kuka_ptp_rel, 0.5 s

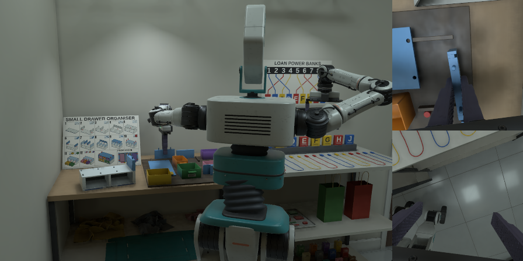R joints 128 57 -104 101 -67 104 -136, 420 -300 1138, 0 0 -100, 0 -100 0, 128. L joints 77 51 -68 41 -104 92 111, 546 550 914, 0 0 -100, 84 54 0, 13. Torso joints 384. Base. Camera -1282 -139 1416, 95 26 -19, 26 -96 1

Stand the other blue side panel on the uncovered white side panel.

R: PTP_REL {A1 -0.02, A2 -0.05, A3 0.00, A4 -0.06, A5 0.00, A6 0.00, A7 -0.02}
L: PTP_REL {A1 0.04, A2 15.75, A3 1.84, A4 18.70, A5 3.52, A6 6.04, A7 -8.19}
L: GRIP(0.0)
